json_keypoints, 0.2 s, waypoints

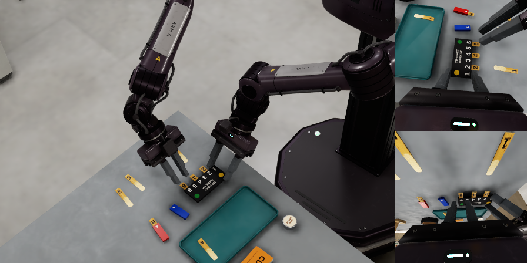R 650 -163 49, 3 58 -82, -100 5 0, 21. L 558 -109 23, 61 -4 -79, -7 -100 0, 49. Camera 1272 549 1437, -43 -44 -79, -65 75 -6
{"right": {"points": [647.0, -232.8, 147.3, 670.7, -164.5, 49.4, 630.0, -162.5, 49.4]}, "left": {"points": [485.0, -103.7, 117.8, 555.9, -143.2, 22.9, 560.7, -74.1, 23.0]}}

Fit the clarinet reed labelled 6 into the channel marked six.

{"right": {"points": [645.4, -258.6, 214.1, 668.1, -190.6, 115.7, 627.4, -188.8, 116.0]}, "left": {"points": [484.9, -104.4, 110.2, 556.1, -137.9, 15.2, 560.1, -80.2, 15.4]}}
